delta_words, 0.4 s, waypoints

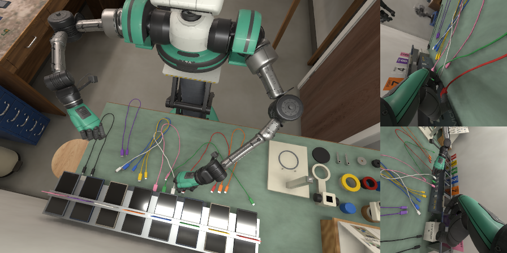R -365 674 275, -23 93 -30, 80 0 -60, 14, tips 17 26 107, 17 67 108, 6 43 74, -10 40 66, -21 39 60. L -32 873 104, -15 89 -44, 95 0 -31, 4, tips 18 -33 107, 18 -59 108, 6 -45 63, -10 -43 56, -22 -42 51. Base. Camera 909, 0 91 42, 100 0 0

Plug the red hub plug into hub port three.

R right 0t500500500i500500500m500500500r500500500l500500500 L down 6 near 4 tipaway 0 close 4t500496498i501506497m500500500r500500500l500500500 B500500500
